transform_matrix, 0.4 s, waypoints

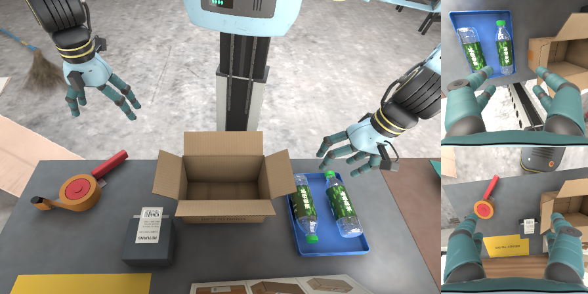R 444 -231 348, 0 0 -100, -17 99 0, 112, tips 19 -66 131, 19 66 131, -19 66 131, -19 -66 131. L 396 321 263, 6 -26 -96, 19 -94 27, 66, tips 19 42 131, 19 -41 131, -19 -41 131, -19 41 131. Base. Camera 781 127 739, -59 -15 -79, -25 97 1
right matrix: -0.986 -0.168 -0.002 0.444 -0.168 0.986 0.000 -0.231 0.002 0.001 -1.000 0.348; gripper: 0.112; thumb: 0.019 -0.066 0.131; index: 0.019 0.066 0.131; middle: -0.019 0.066 0.131; ring: -0.019 -0.066 0.131
left matrix: 0.980 0.191 0.056 0.396 0.199 -0.944 -0.262 0.321 0.003 0.268 -0.963 0.263; gripper: 0.066; thumb: 0.019 0.042 0.131; index: 0.019 -0.041 0.131; middle: -0.019 -0.041 0.131; ring: -0.019 0.041 0.131
base: 0.000 0.000 0.000

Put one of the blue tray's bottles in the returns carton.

right matrix: -0.965 -0.264 -0.005 0.471 -0.264 0.965 0.001 -0.214 0.005 0.002 -1.000 0.311
left matrix: 0.965 0.246 0.090 0.394 0.262 -0.906 -0.331 0.335 0.000 0.343 -0.939 0.119; gripper: 0.067; index: 0.019 -0.041 0.132; middle: -0.019 -0.041 0.132
